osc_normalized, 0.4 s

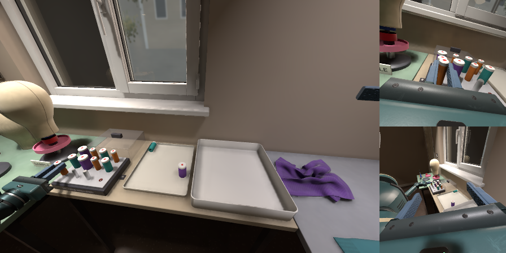R 234 -275 430, 58 81 -7, 81 -57 17, 110. L 531 474 106, 97 -24 1, -24 -97 -1, 21. Base. Camera 119 -10 493, 86 -9 -50, -10 -99 0

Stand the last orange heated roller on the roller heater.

[0.000, 0.000, 0.000, 0.000, 0.000, 0.000, -1.00, 0.001, 0.001, -0.091, 0.000, 0.000, 0.000, 1.00, 0.000, 0.000, 0.000]
